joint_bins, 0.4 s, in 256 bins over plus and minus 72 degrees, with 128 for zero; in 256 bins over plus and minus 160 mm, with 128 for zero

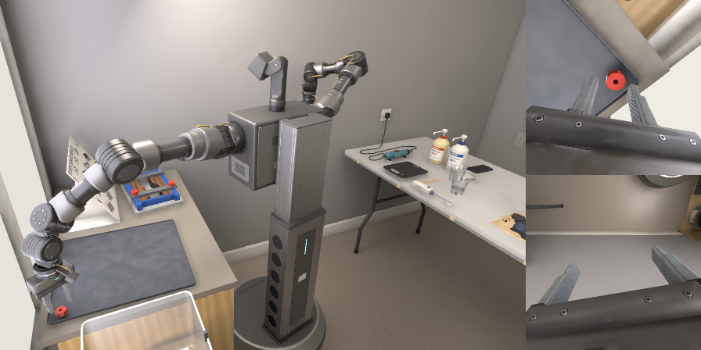R joints -10 123 8 121 -69 26 131, 364 -505 263, 0 0 -100, 0 100 0, 110. L joints 50 108 -117 59 -31 39 78, -4 860 48, 0 0 -100, -31 95 0, 45. Torso joints 716. Base. Camera -939 873 869, 69 -57 -45, -62 -78 4

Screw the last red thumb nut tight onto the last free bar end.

128 128 128 128 128 128 128 255 136 125 117 125 133 128 131 104 128 128 128 128
